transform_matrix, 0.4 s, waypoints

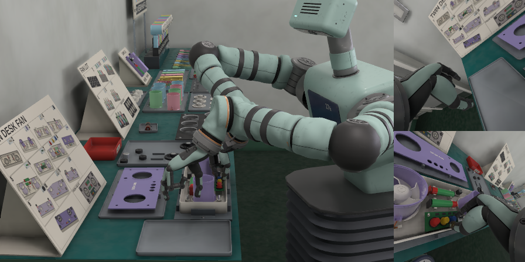R 406 -74 45, -2 2 -100, 50 -87 -3, 5, tips 14 26 103, 13 50 105, 5 37 56. L 569 220 132, 0 0 -100, -100 0 0, 36, tips 13 -6 104, 13 -73 105, 5 -36 62. Base. Camera 781 1331 618, -21 -93 -29, -98 22 -1
right matrix: 0.868 0.497 -0.025 0.406 0.497 -0.867 0.024 -0.074 -0.010 -0.033 -0.999 0.045; gripper: 0.005; thumb: 0.014 0.026 0.103; index: 0.013 0.050 0.105; middle: 0.005 0.037 0.056
left matrix: -0.002 -1.000 -0.002 0.569 -1.000 0.002 -0.001 0.220 0.001 0.002 -1.000 0.132; gripper: 0.036; thumb: 0.013 -0.006 0.104; index: 0.013 -0.073 0.105; middle: 0.005 -0.036 0.062
base: 0.000 0.000 0.000

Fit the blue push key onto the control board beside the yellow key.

right matrix: 0.868 0.496 -0.025 0.406 0.497 -0.867 0.024 -0.075 -0.010 -0.033 -0.999 0.053; gripper: 0.013; thumb: 0.012 0.021 0.104; index: 0.012 0.055 0.106
left matrix: -0.002 -1.000 -0.002 0.569 -1.000 0.002 0.000 0.220 0.000 0.002 -1.000 0.132; middle: 0.005 -0.037 0.062
